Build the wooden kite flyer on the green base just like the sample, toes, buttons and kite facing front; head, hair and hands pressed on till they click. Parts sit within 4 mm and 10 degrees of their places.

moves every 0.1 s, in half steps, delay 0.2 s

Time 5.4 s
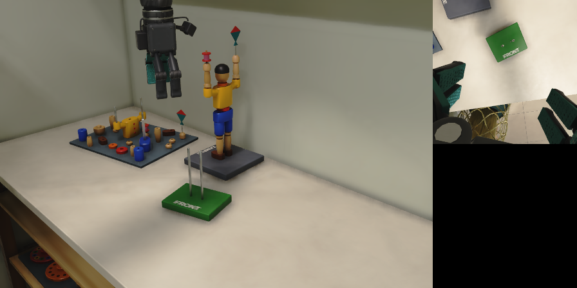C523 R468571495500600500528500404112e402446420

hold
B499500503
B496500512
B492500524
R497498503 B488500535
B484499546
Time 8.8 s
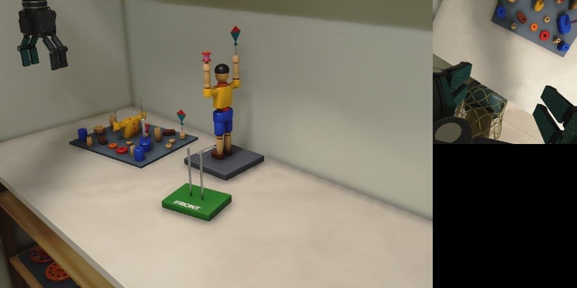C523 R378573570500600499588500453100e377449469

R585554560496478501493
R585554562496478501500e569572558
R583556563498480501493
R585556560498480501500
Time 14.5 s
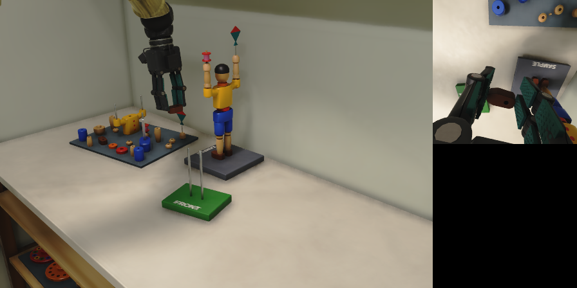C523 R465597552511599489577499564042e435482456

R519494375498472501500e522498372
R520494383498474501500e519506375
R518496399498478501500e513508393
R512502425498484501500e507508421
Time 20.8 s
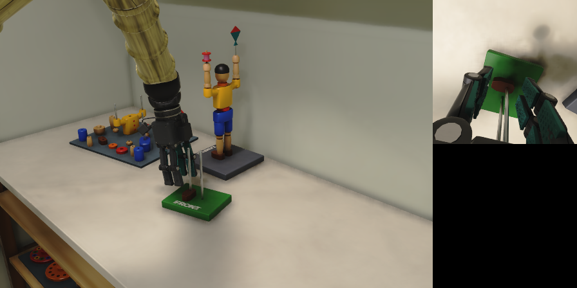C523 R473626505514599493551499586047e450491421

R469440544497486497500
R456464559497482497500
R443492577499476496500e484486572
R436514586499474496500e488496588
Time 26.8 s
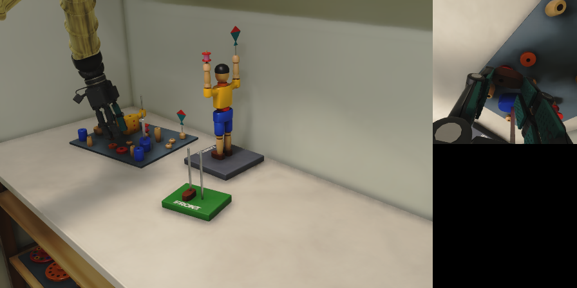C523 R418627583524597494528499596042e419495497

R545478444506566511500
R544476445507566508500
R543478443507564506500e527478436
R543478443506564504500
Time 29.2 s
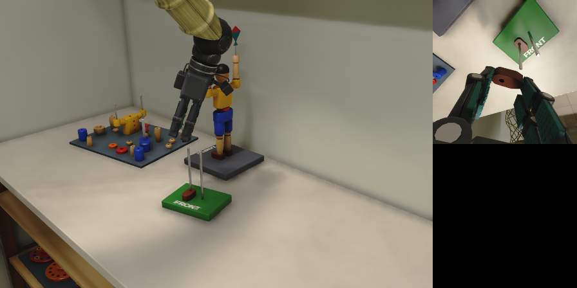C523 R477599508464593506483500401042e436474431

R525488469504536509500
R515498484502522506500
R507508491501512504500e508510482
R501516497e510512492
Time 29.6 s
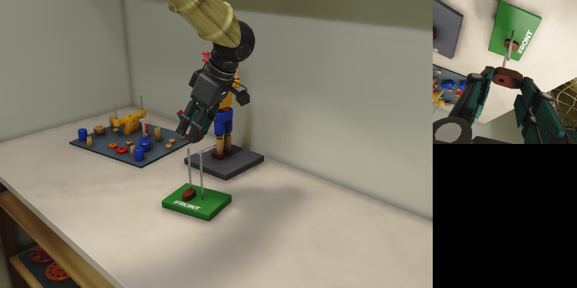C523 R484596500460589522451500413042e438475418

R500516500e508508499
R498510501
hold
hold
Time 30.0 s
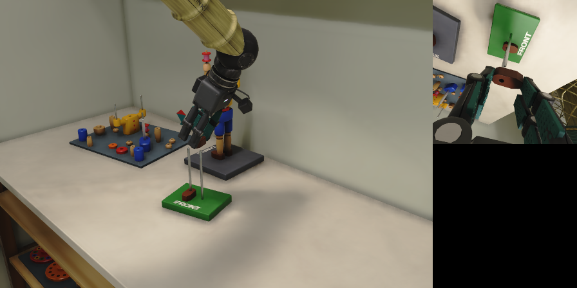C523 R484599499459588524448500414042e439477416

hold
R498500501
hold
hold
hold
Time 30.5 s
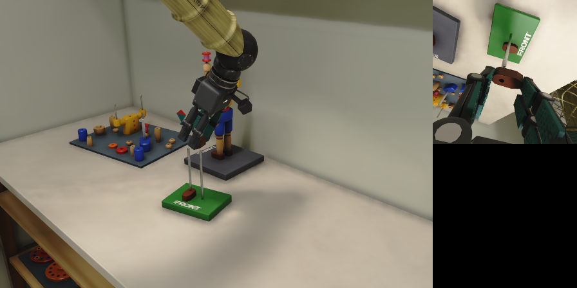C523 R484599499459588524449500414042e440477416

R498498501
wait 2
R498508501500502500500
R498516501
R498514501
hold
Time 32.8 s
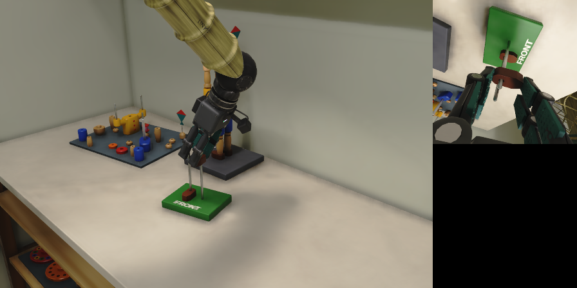C523 R484612499460588524448500415042e444482419

R497568499e528540511
R497564499e524536512
R497558499e520534514
R497542499e514524510
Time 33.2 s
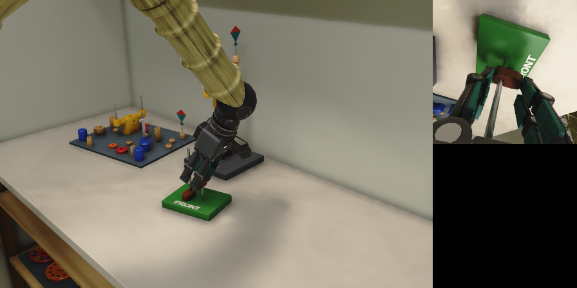C523 R484628499459588525448500415042e450491421

R497522499e507514508
R497510499e503506501
R497502499499500498510e500500500
R497498499500500500505
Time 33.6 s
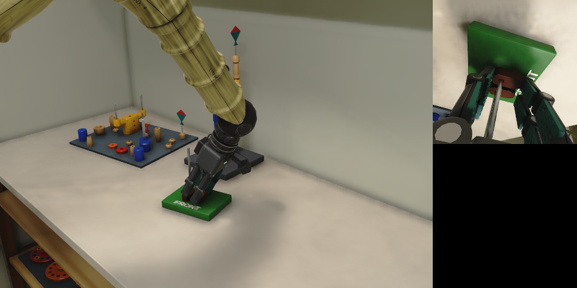C523 R484636499460588525448500415042e454496423

hold
hold
hold
hold
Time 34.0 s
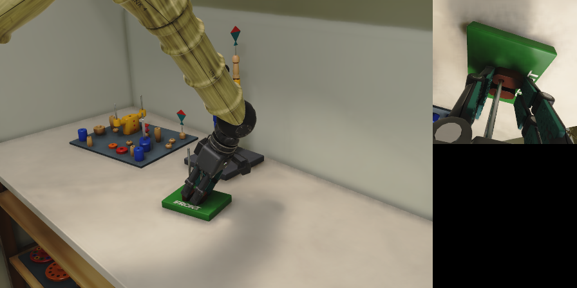C523 R484636499460588525448500415042e454497423

R500498500
hold
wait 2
R498476501
R498450501
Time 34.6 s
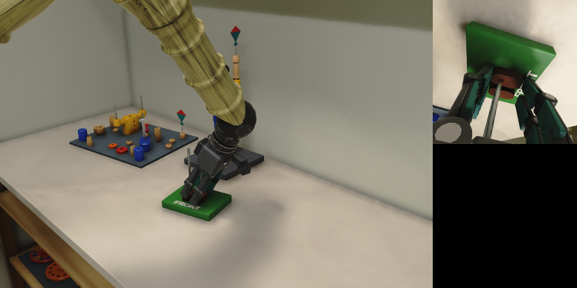C523 R484636499460588525448500415047e454497423

R498422501
R497400503
R493390515497500499500e453436494
R487392535497502497497e450436508
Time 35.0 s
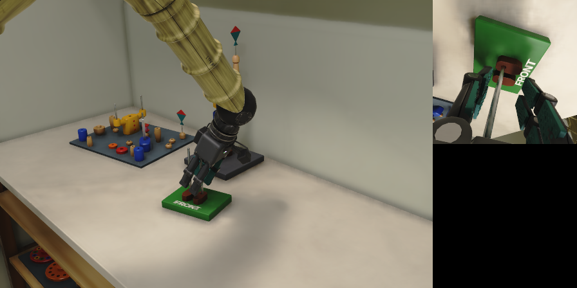C523 R484626499460588525448500415047e450491421

R478408562495504493500e448440537
R470430584492506490496e449448564
R461464600491506488500e454464588
R460494609491508488500
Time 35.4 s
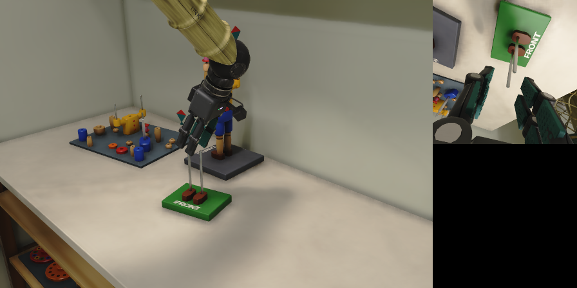C523 R481603506463590524446501416044e439477423

R459512612491510488500
R457518614493508488495
R456520615493508488500
R457520614491510486500
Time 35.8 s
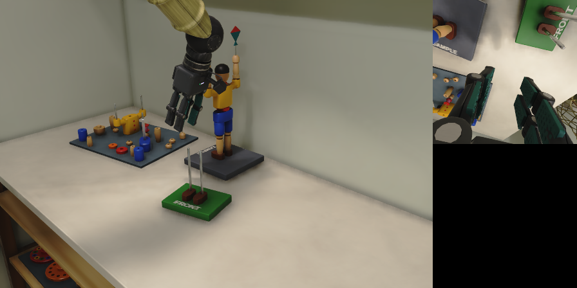C523 R473600530473594519441499419043e429471446

R457524614491510486500
R459526614491508488496e444526613
R459530612491508488500e445534608
R461534611491508488500
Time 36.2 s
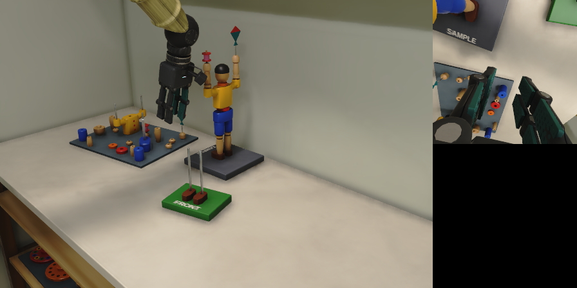C523 R464605555483598513436499423038e416473474

R459536612491508488500
R460534609491508488496
R464534599493508488500
R470536584494506489500
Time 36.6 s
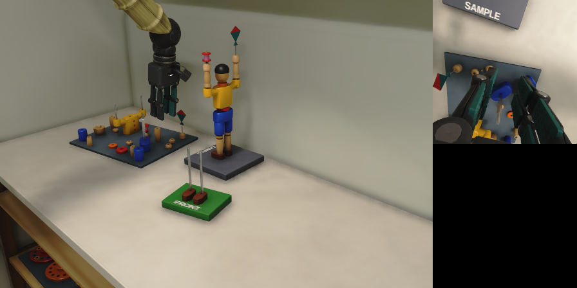C523 R455612580491599506431499427034e403482499

R476540567495506493500
R484540549496504495500
R493538526499502496500
R496530508
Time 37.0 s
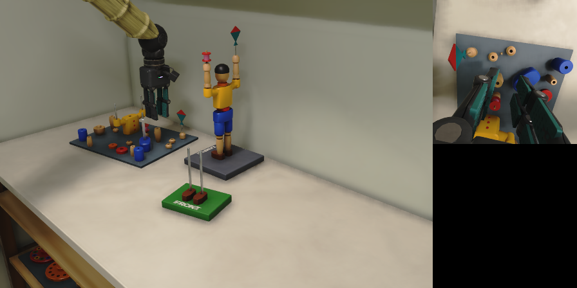C523 R447620599498600500428499431030e392496516

R498518501
R500510500
hold
hold
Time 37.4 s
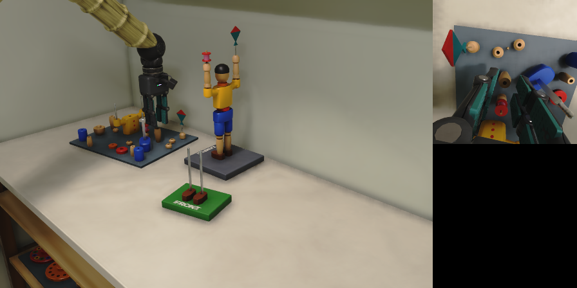C523 R446627603500600500427499432030e391502521

hold
hold
hold
hold
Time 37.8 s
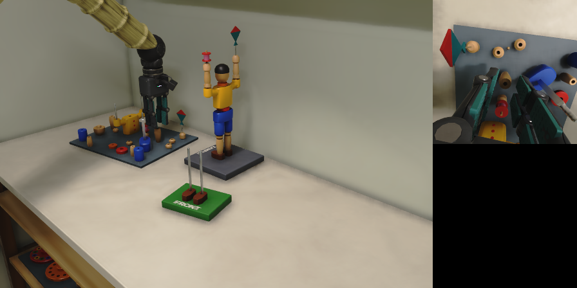C523 R446627603500600500427500432030e391502521

R501500497
hold
hold
hold
R496516501
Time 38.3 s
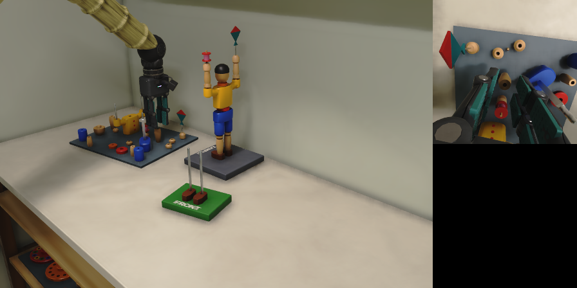C523 R447628603500600500427500432030e391502521

R496532501
R499536503
R501528502
R497516499
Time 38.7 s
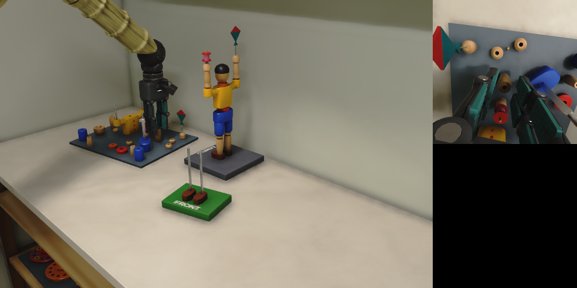C523 R446632603500600500427500432030e392504522

R497508499
hold
hold
hold
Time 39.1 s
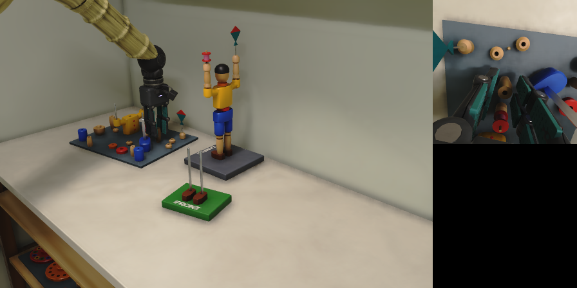C523 R446636603500600500427500432030e392507523

hold
R500498500500500500482
hold
hold
hold
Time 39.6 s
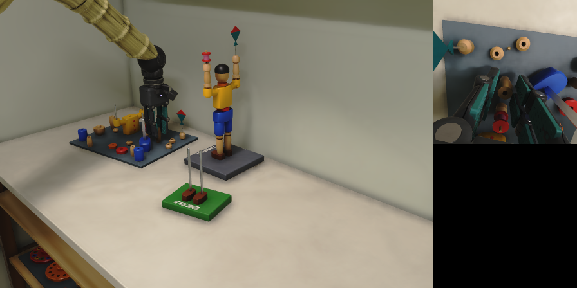C523 R446635603500600500427500432021e392507523

R500492500
R500478500
R500456496500500500490
R502436489
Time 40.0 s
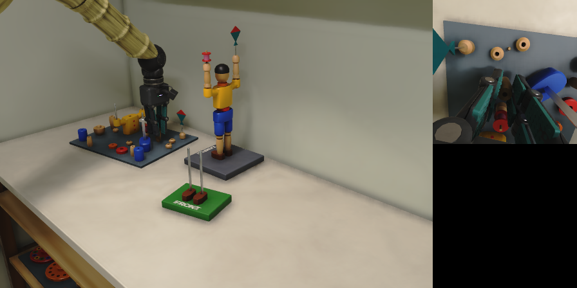C523 R446634603500600500427500432018e392506523

R510424470e500444466
R521420447500498500500e507432450
R530430427e512430442
R536450408498498501500
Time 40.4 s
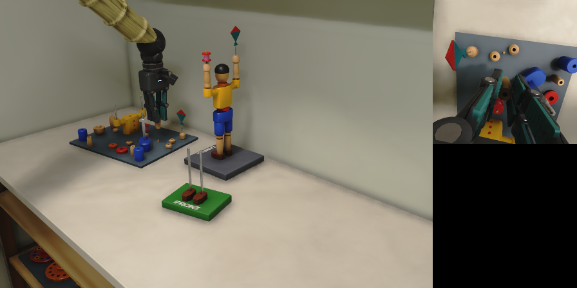C523 R448620598500600500427500431018e391497518

R539466398498496501500
R542474395
R543474392498498501500
R543472392498496501500
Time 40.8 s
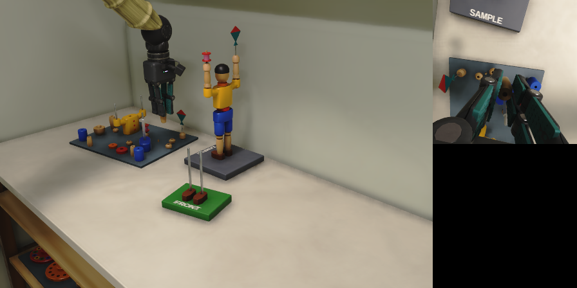C523 R456610578500600501429500430018e394482504

R543472392
R543474392498498501500e528458427
R543474392498496501500e528462426
R541472393e523464425
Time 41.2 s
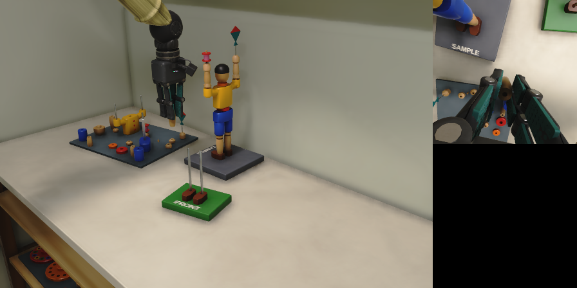C523 R465604554500600501430500428018e400472489

R541472393499498498500
R543472392499496498500
R543474392498496501500
R543474394
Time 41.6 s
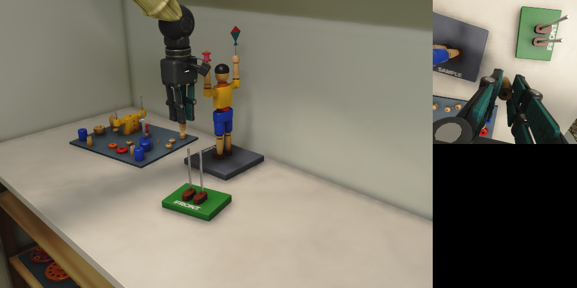C523 R475598530500600501432501427018e405463472

R538476402498498501500
R532478420e512486440
R523486442497498499500e510492458
R514500465e507498480
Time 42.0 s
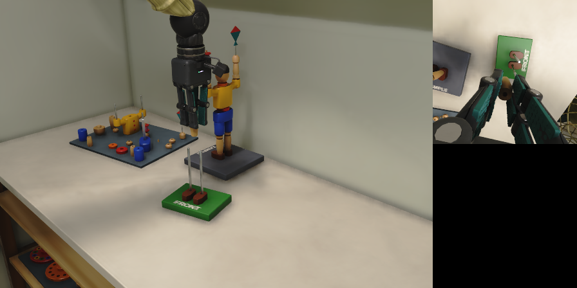C523 R483592507499600501434500425018e409458455

R508510482e507502495
R502516493e508506504
R500514500e505506507
R501508502
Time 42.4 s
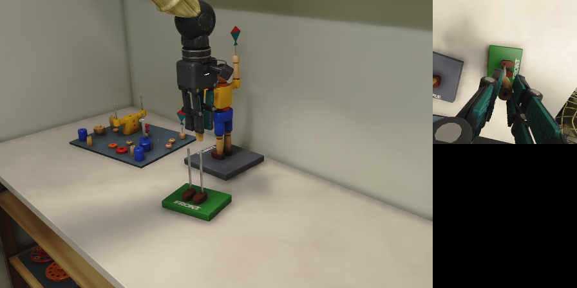C523 R486593500500600500434500425018e411457449

R498502501
R498500501
hold
hold
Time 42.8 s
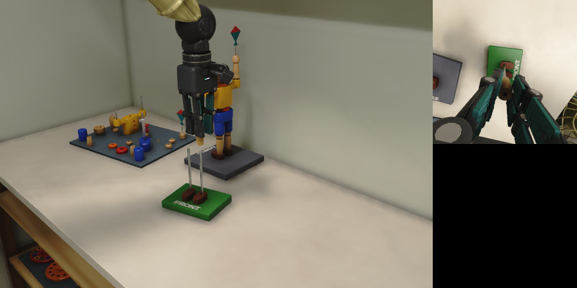C523 R486595500500600500434500425018e412458450

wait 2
R500506500501500502500
R498514501
R500516500501500502500
R500514500501500502500
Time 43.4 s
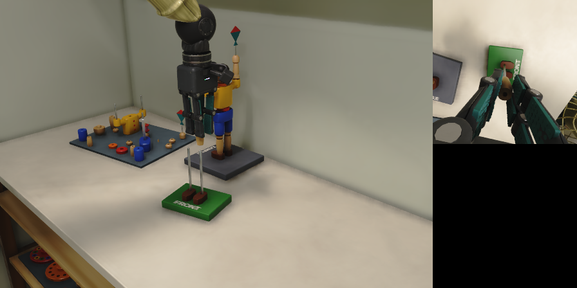C523 R486595500499600500434499425018e412459449

R498512501
R497512499
R498514501
R500514500
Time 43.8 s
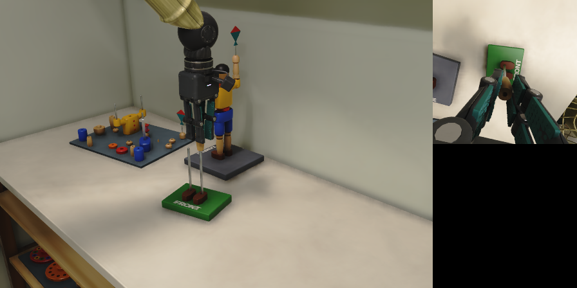C523 R486599500498600500434499425018e415460450

R500508500
hold
hold
hold
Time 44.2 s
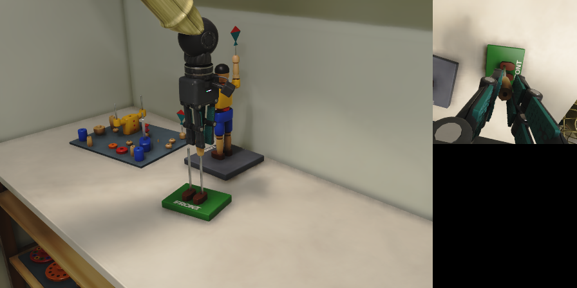C523 R486602500498600500434499425018e416461451

hold
R498520501
R498540501
R500554500
R500560500
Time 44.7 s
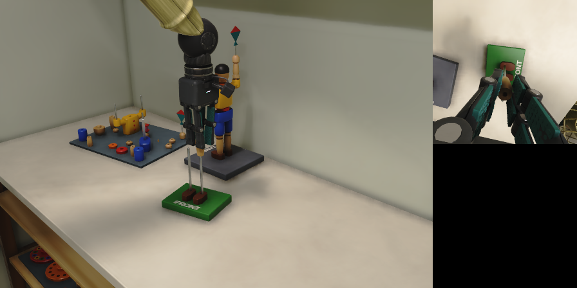C523 R486603500498600500434499425018e416462451

R497562499
R497560499e531532510
R498554501e530530506
R499546498502500499500e523526511
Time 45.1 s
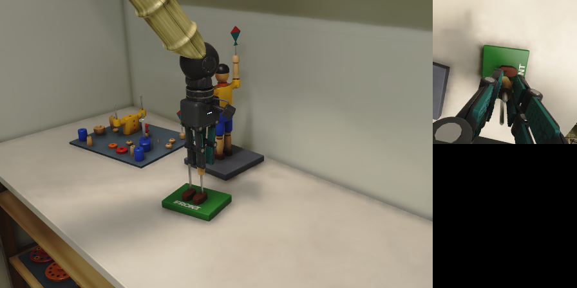C523 R486616500498600500434499425018e422468456

R499532498
R498518501
R498508501
R498502501500500500510
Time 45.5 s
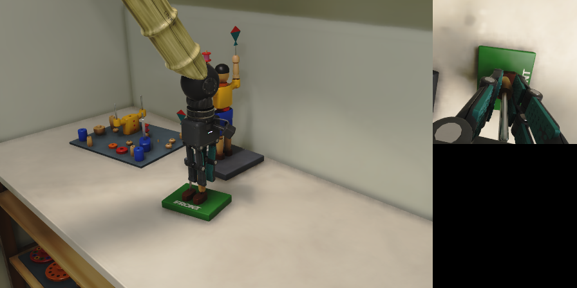C523 R487627500498600501434499425018e427474458

hold
hold
hold
R500498500
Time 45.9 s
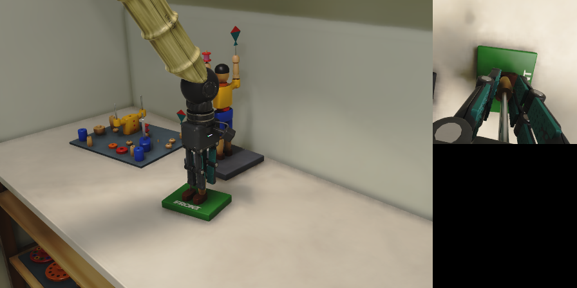C523 R486628500498600501434499425029e428475458

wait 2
R497476499
R498450501
R498422501
R498402501
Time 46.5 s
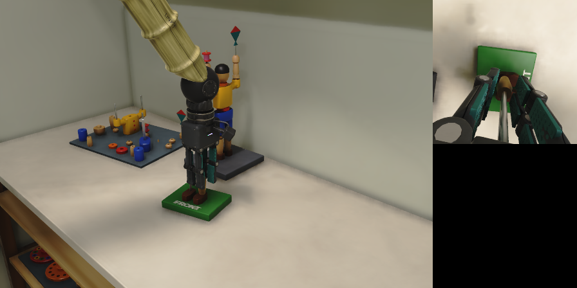C523 R486626500498600501434499425028e427473458

R496390506500498500500e451448467
R491386516e448450470
R476396539498494501500e446458488
R461414562498490501500
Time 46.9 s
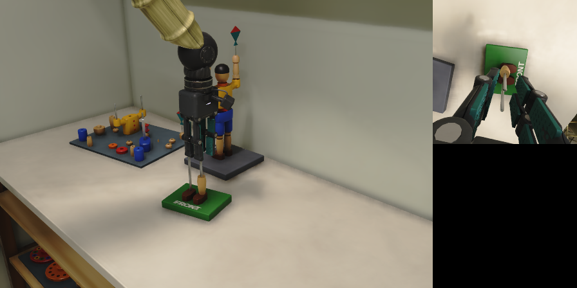C523 R486606501498600501435500424028e417463452

R448446584498486501500
R442474596500484500500
R437500600500482500500
R436514603500482500500e483514558
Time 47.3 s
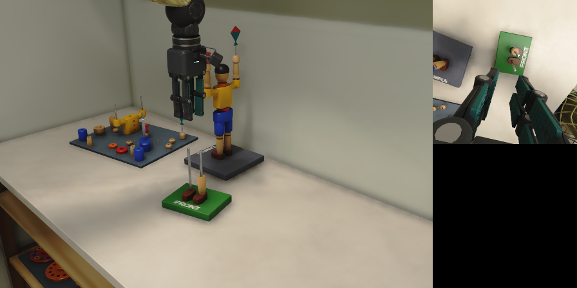C523 R478587513498600501440499420028e406456453

R434522604500484500500e486518559
R434522604500484500500
R434522604503482501500
R434520604503482501500
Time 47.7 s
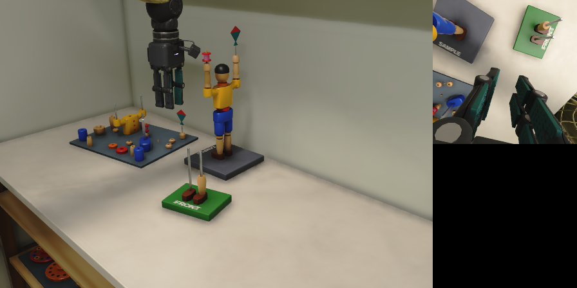C523 R464589536499600499451499413028e401458466

R436520603502482499500
R434520604502482499500
R434520604502484499500e482532560
R436520603502484499500
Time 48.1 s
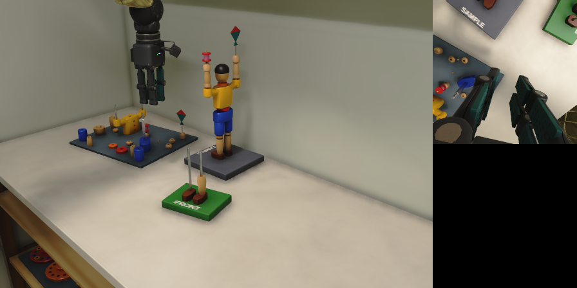C523 R450594559499600499464499407028e395463481

R436520603502482499500
R434522604500482500500
R434520604502482499500
R436520603503484501500
